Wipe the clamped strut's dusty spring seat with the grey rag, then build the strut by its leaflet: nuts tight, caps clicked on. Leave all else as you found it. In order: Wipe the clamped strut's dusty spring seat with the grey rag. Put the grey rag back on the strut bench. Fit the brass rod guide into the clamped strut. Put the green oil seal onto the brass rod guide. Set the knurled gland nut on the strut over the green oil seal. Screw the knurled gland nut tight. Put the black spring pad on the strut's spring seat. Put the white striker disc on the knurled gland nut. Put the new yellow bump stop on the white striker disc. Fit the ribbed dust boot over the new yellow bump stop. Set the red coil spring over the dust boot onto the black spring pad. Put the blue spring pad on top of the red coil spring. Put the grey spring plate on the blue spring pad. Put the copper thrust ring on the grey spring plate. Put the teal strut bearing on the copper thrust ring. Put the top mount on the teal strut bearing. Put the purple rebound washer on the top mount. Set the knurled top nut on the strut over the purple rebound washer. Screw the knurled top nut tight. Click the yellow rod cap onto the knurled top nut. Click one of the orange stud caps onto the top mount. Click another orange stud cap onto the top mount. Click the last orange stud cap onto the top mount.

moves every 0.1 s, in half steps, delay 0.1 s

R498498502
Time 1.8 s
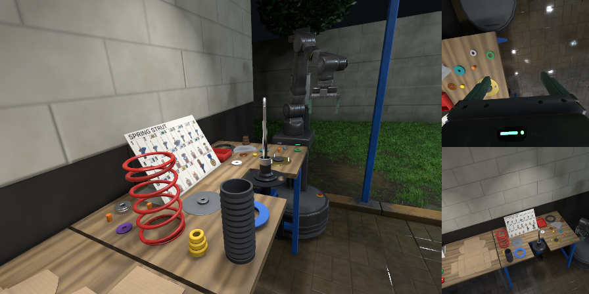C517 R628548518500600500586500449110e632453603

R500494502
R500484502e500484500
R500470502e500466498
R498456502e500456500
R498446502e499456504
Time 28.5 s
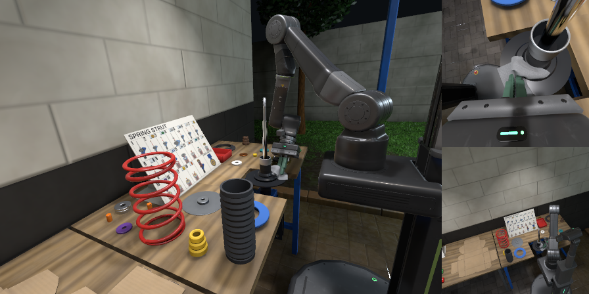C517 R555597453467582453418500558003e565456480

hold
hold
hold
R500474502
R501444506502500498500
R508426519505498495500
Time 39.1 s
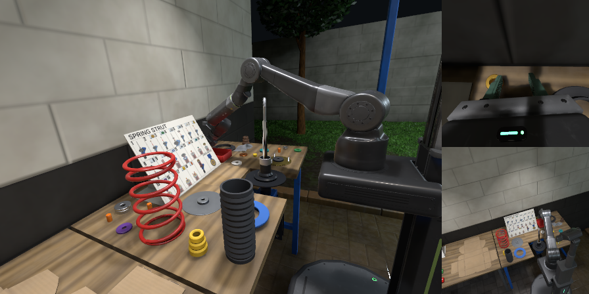C517 R461598554436573525538501593056e538490485

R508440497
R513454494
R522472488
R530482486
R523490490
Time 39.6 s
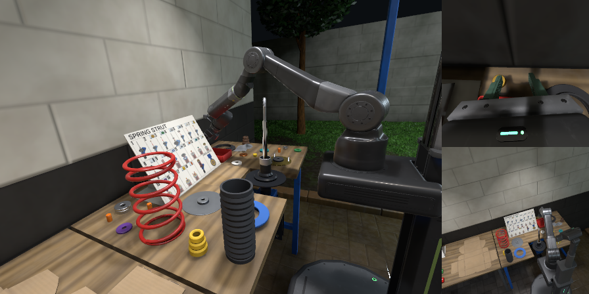C517 R465588553436573525537500593056e542481482

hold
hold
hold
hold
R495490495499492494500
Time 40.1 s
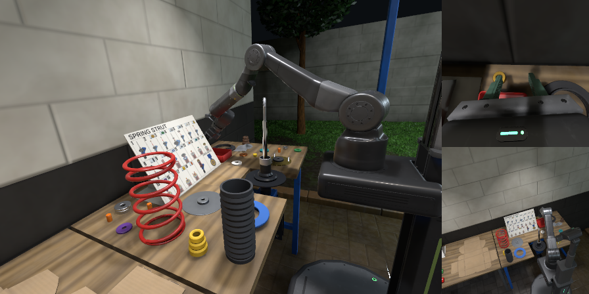C517 R467587552436573525537500593056e543478482

R490486488496480487500
R484488479494468481500
R480494471496462478500
R479502465496464480500
R481508465497468484500
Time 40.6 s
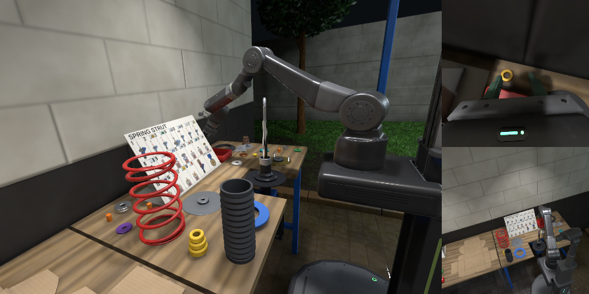C517 R462585546445583505510500600056e540482482

R485510472500476488500
R488508480501484492500
R494504487
hold
hold
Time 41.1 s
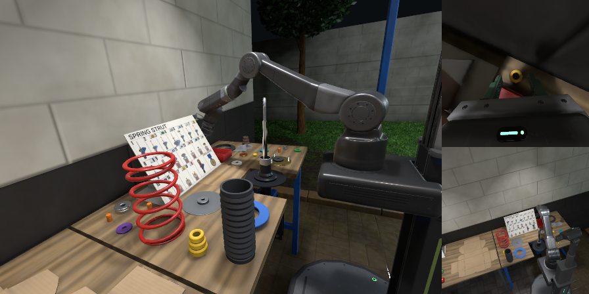C517 R459588542450587498497500600056e537485481

R502498500
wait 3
R487528498
R477554498500498500500
R481562497
R491546498
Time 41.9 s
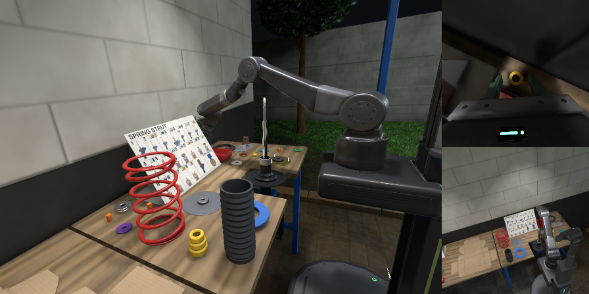C517 R457594542450587498496500600056e535491482

R497524496
R500506498
hold
R502498498500500500460
R502498498500500500460
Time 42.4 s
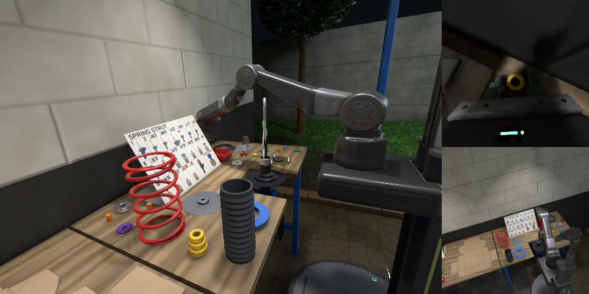C517 R455600542450587498496500600056e533496483

R502498498500500500460
R500496498500500502460
R500496498500500502490
R502498500500500500490
R502498500500500500490
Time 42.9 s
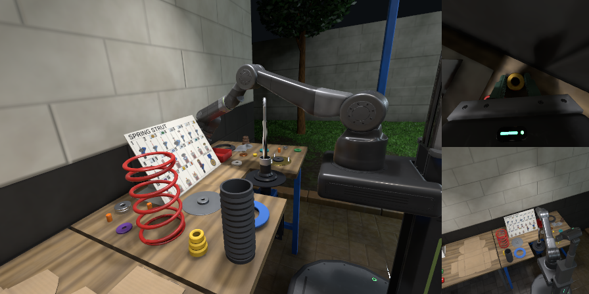C517 R455600542450586498496500600039e533496483

hold
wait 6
R502468500
R506436501
R517412505
R530408511500498500500
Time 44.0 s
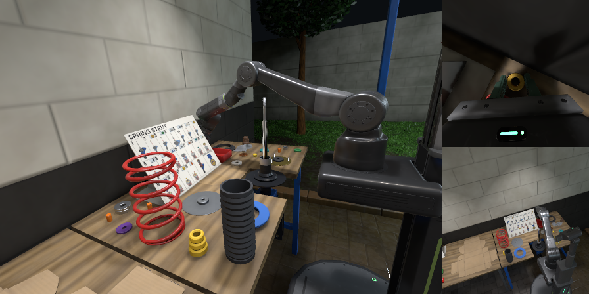C517 R456592542450586498496500600039e536488481

R539404513500496500500
R547408510500494500500
R555420490
R567434467500496498500
R573450446500494498500
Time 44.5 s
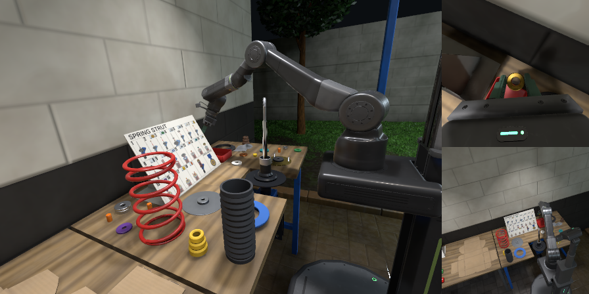C517 R469569543450586496493500600039e548469478

R578464435500494500500
R576478427500496500500
R575486423500496498500
R573494420500494498500
R570500418500494500500
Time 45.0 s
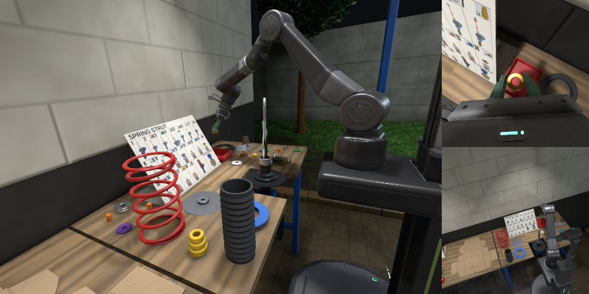C517 R487562527450587495489500599039e558452469

R566510417500492500500
R560522418500490498500
R545540423500488498500
R526556430498484500500
R504574444498480500500
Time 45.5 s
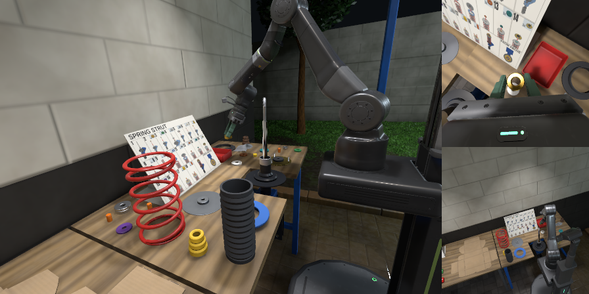C517 R503567505451587491481499598039e565443461

R487584460500480500500
R480586469500482500500
R481580475500484500500
R491568483500490500500
R496554491
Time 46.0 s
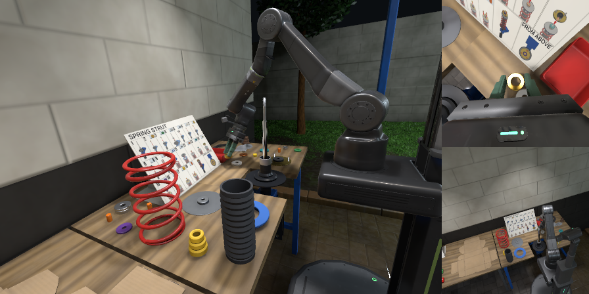C517 R501589495454587482464500593039e553455468

R499542496
R500532498
R502516500
hold
R502498500
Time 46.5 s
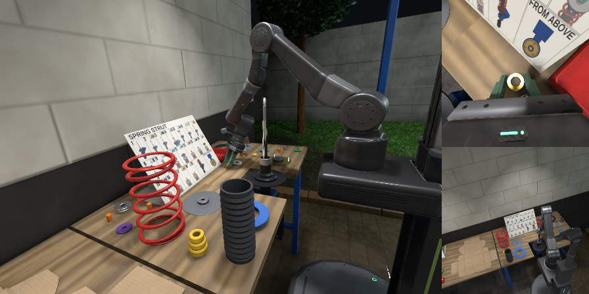C517 R500600494454587481463500593039e548463472

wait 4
R502498500
hold
hold
hold
R502498498500498500517
hold
hold
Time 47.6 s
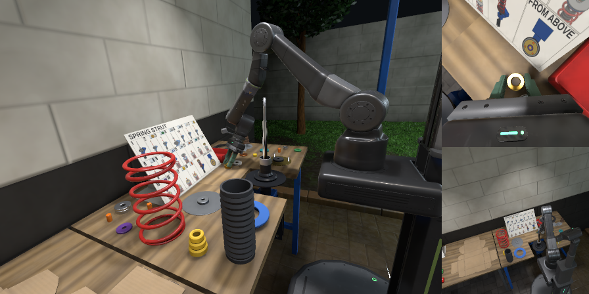C517 R500600494454587481462500593039e548463472

hold
hold
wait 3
R504478497500500502500
R508456497499500504500
R519442494496498511500
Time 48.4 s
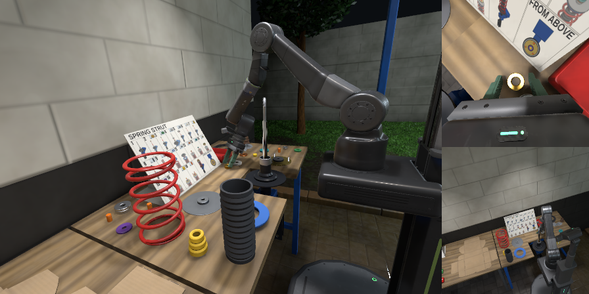C517 R500599494454587481462500592056e549462472

R528442497491496518500
R527454503490498522500
R518472509490502524500
R510492512492502522500
R504504513493502516500
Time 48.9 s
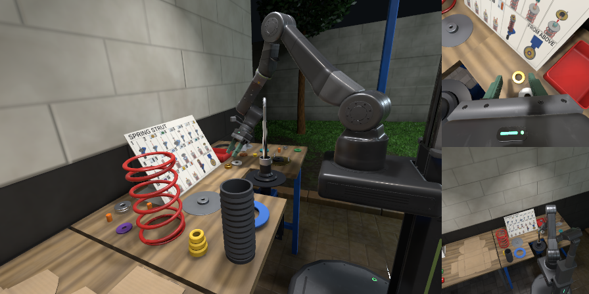C517 R506586494440576475461500592056e560455475

R501506508496502509500
hold
hold
hold
hold
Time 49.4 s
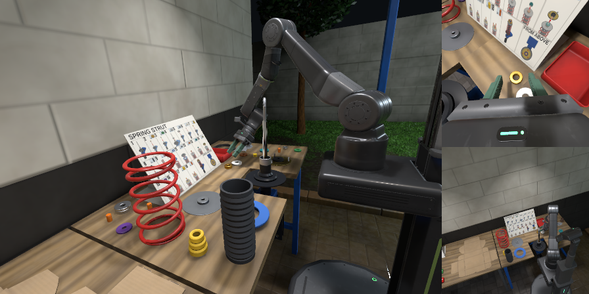C517 R506587496434571473462500593056e562458480

R489516494
R477532488
R473544487
R477544488
R488538492
R497528496
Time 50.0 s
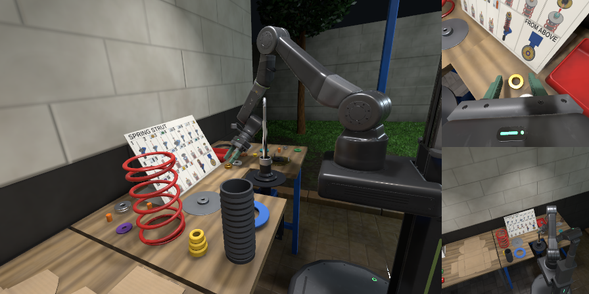C517 R501596494435571473462500593056e556465482

R500514498
hold
hold
R502500498500500500460
R502500498500500500460
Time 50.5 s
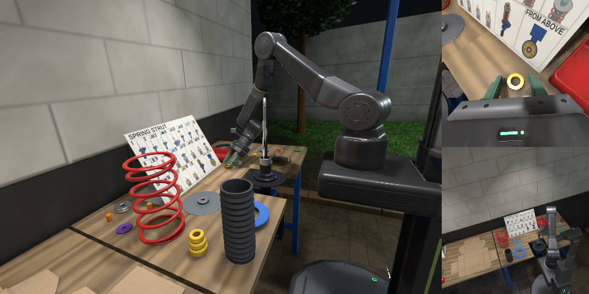C517 R500600494434571473462500593056e554468484

R502498498500500500460
hold
R500498498502500500460
R500498498502500500490
R502498498500500500490
